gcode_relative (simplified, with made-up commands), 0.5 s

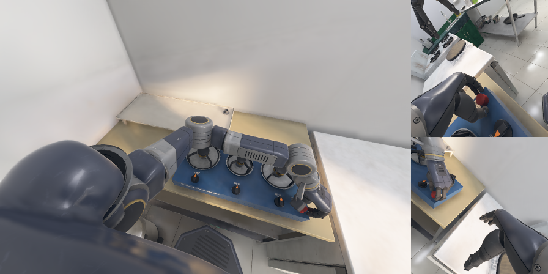R 319 -451 225, 0 0 -100, 94 34 0, 96, tips 15 -12 123, 21 106 124, 4 106 125, -13 107 122, -28 104 102. L 365 -209 84, 1 0 -100, 4 100 0, 35, tips 15 -22 124, 24 -71 125, 7 -72 125, -10 -40 66, -22 -39 59. Base. Head 28 50. Camera 101 34 611, 57 30 -77, 47 -88 0

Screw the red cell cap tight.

T2 G91 G1 X-0.1 Y-0.7 Z0.7 A-0.1 B0.0 C53.2 S34.9
